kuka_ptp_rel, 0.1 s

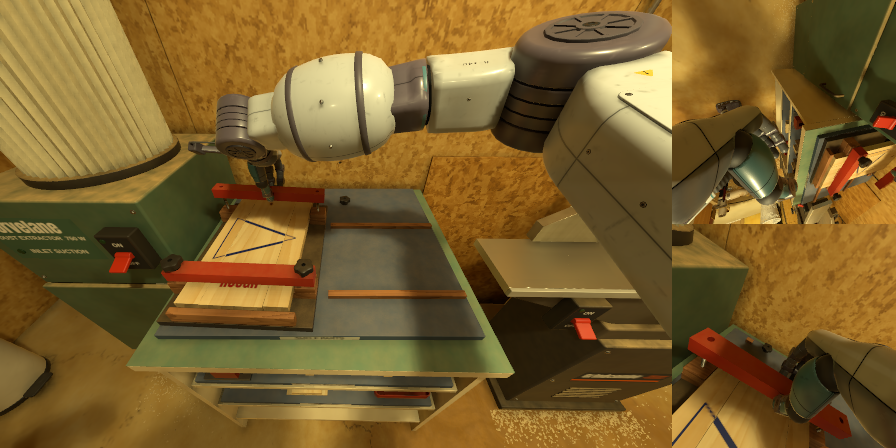R joints 139 10 -103 94 59 -78 93, 802 178 922, 11 0 -99, 99 -5 11, 28, tips 22 34 153, 31 82 154, 6 83 154. L joints 109 140 -97 130 147 -60 83, 296 474 912, 51 -86 0, 0 0 100, 45, tips 21 -25 153, 30 -90 154, 6 -90 155. Torso joints 295. Base. Head 0 40. Camera 259 0 1254, 77 0 -64, 0 -100 0

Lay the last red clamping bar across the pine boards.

R: GRIP(13.4)
L: GRIP(45.3)
